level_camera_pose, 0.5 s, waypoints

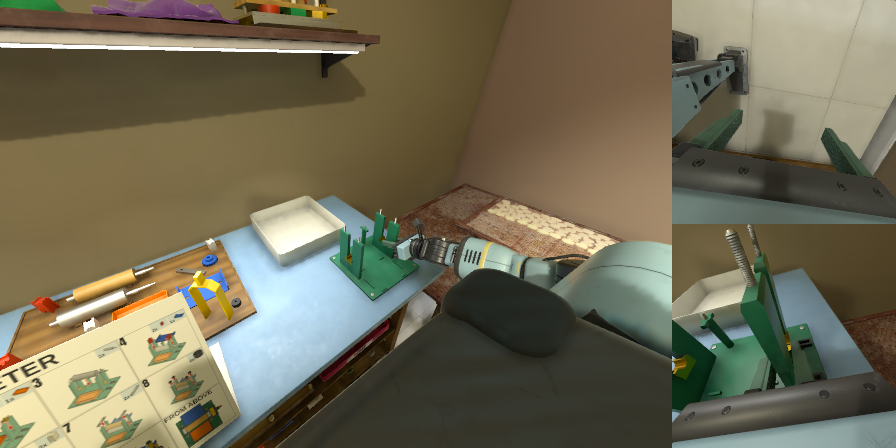R 195 548 637, -55 41 73, 80 0 60, 20. L -254 1023 -290, 1 100 0, -83 0 -55, 110. Base. Camera 1440, 0 59 81, 100 0 0
R549637409445541573580500560020 L437756178501600500417500445110 B500500500

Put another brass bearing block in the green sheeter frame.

R549637409445541573580500560035
